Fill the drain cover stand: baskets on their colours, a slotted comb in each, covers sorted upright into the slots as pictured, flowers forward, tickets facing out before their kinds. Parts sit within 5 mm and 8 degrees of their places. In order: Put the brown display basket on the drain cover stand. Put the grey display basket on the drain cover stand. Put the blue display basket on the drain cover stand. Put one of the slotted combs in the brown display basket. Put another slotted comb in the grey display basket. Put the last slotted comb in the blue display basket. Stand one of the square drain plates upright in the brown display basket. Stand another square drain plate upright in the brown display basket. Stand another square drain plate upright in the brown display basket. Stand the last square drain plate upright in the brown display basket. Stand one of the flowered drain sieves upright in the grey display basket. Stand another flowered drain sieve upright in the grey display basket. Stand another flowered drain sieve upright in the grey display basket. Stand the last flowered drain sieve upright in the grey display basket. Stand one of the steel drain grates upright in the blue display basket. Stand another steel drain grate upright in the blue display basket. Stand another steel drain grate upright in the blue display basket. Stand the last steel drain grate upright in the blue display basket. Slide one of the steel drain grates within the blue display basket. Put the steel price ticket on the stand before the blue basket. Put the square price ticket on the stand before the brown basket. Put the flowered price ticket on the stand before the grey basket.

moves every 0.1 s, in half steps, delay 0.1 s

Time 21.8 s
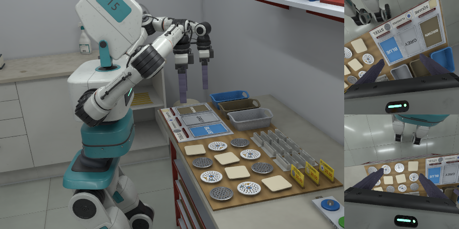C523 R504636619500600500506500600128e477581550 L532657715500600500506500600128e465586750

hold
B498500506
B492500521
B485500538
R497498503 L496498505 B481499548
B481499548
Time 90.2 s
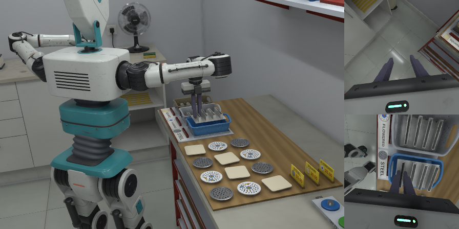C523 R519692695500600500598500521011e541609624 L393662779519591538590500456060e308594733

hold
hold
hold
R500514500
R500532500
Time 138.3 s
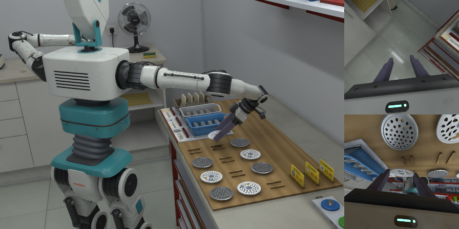C523 R538695659439578513484504401084e536617595 L393662779519591538590500456060e308594733

R502470601501490453500
R501478605501490453500e518502549
R502482608500490451500
R504484608500490451500
R504486608501490453500
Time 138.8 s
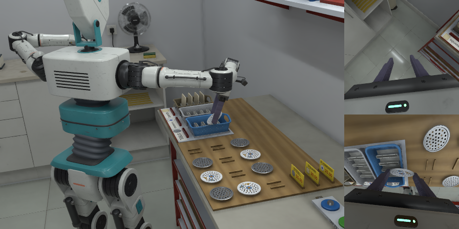C523 R538688688478597508498508400084e540618611 L393662779519591538590500456060e308594733

R504488608501488453500
R504490608500488451500
R504494608500490451500
R504498608500490449500e480496621
R506508603500488449500e470502613
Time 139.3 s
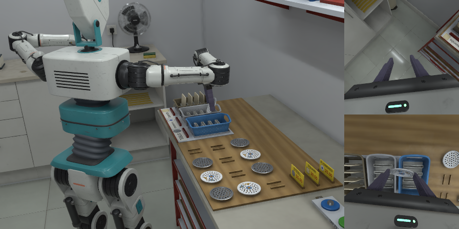C523 R538685717522597508511506401084e538619642 L393662779519591538590500456060e308594733

R506516592500488451500e463510604
R503530565500490461500
R505538538501494475500
R505528515501496487500
R504516501
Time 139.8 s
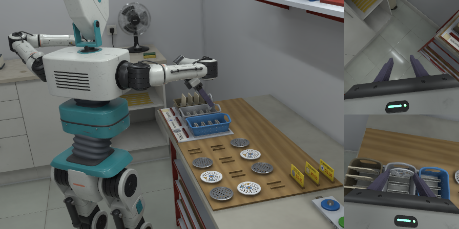C523 R539691736553584512521501402084e530623659 L393662779519591538590500456060e308594733

hold
hold
hold
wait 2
R498512499499500497500
R498526499
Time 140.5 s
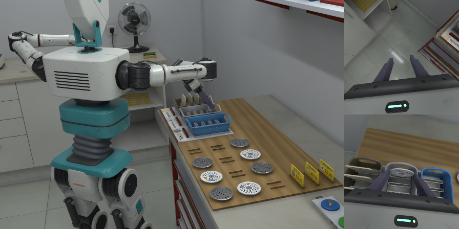C523 R539692736554583512521500402084e530623659 L393662779519591538590500456060e308594733

R498534499501500498500
R498534499
R500524500
R500512500500500500510
R500504500500500500506
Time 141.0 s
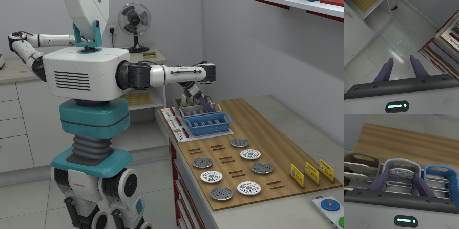C523 R539700736555582512521500402084e529627660 L393662779519591538590500456060e308594733

hold
hold
hold
hold
hold
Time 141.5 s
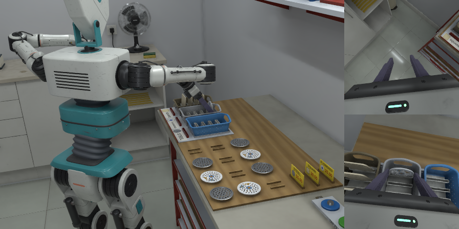C523 R538700736555582512521500402090e529627660 L393662779519591538590500456060e308594733

hold
hold
hold
hold
R494488500
R488474498
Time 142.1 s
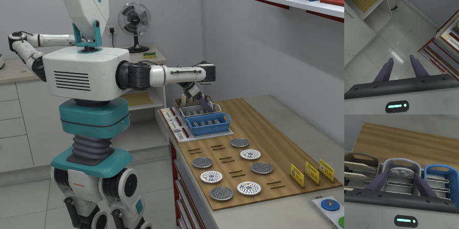C523 R538699736555582512521500402090e529627660 L393662779519591538590500456060e308594733

R484462496
R481458495500502500508
R485454494501504503500
R492454488506506507500
R505466465511516515500
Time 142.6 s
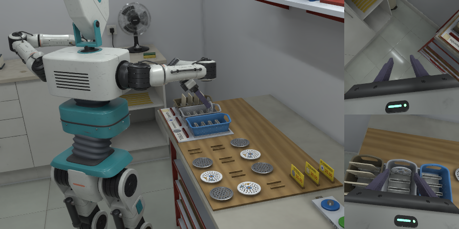C523 R534688734554583512519503402090e531622658 L393662779519591538590500456060e308594733

R516480442517524523500
R522496419523530530500
R527504406526534533500
R529508402526534533500e524488357
R529512402526534533500
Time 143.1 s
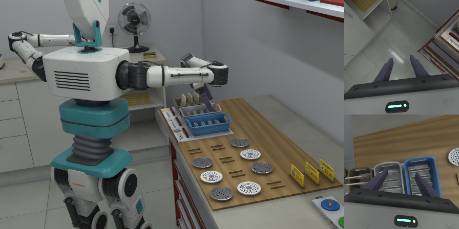C523 R541686712534592519488524404098e540621628 L393662779519591538590500456060e308594733

R529514402525534535500
R531516401523534535500
R531518401524534533500
R531516401526534533500
R531514401526532533500
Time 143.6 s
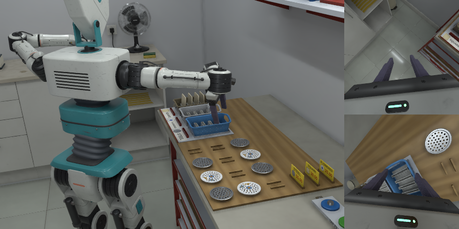C523 R549690686512593534449535421098e534614589 L393662779519591538590500456060e308594733

R533514401524532533500
R533514403524534533500
R534512404526534533500e445484432
R534512404526534533500
R532514405526534533500
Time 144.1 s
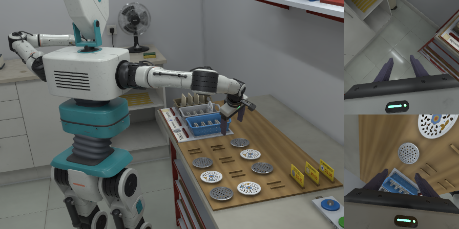C523 R559694659498584554418529451098e519607568 L393662779519591538590500456060e308594733

R532516405526534533500
R533514408527534532500e467538468
R534516410527532532500e474546477 Le502502501
R532520416525530531500e485546490
R526522433519526524500
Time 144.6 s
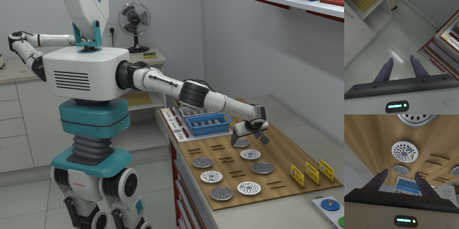C523 R568699634494567574402509485098e511617560 L393662779519591538590500456060e308594733

R517522455513518518500
R509516478506510511500
R505510493502504505500
hold
hold
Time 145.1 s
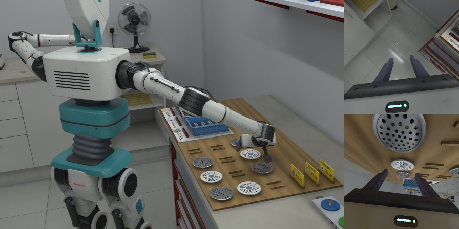C523 R571702628495561579400500494098e512621561 L393662779519591538590500456060e308594733

hold
R501510498
R503520499500502500500
R503528499
R501534498
R500526500
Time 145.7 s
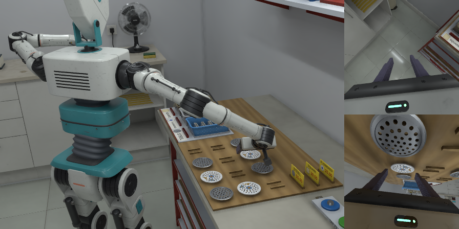C523 R571707627496561579400500495098e513624563 L393662779519591538590500456060e308594733

R499512502
R500504500
hold
hold
R501500498500500500474
hold
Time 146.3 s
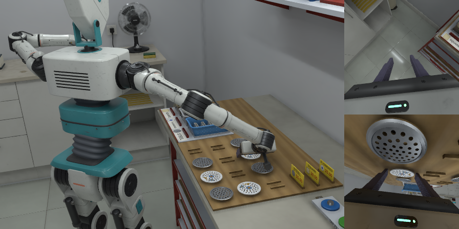C523 R571709627496561579400500495098e514625563 L393662779519591538590500456060e308594733

R500500500
hold
hold
hold
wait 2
R500486500498500499500
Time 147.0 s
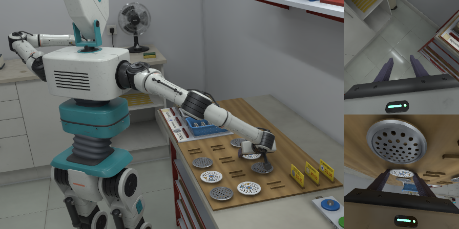C523 R571709627496561579400500495084e514625563 L393662779519591538590500456060e308594733

R499468502497496497500
R492444516492488488500
R484428537484478479500e480448480
R472434562478470472500
R465448581475466469500
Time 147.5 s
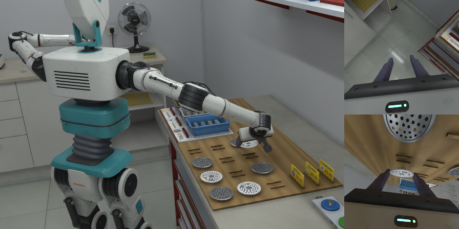C523 R568695635494571570403513479084e511613560 L393662779519591538590500456060e308594733

R462462595474464467500
R462472601474464467500
R460482605474466467500e541476539
R458486604476466467500
R461488603476466467500
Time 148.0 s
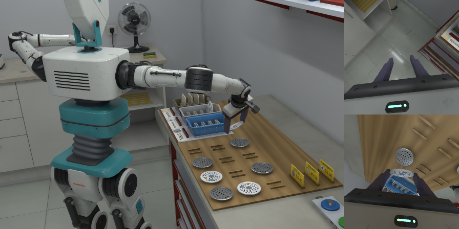C523 R556688662500587549423532444084e519603568 L393662779519591538590500456060e308594733

R461492603474466467500
R463492604474466467500
R465490604476466467500
R466488605476466467500
R466488605475466465500
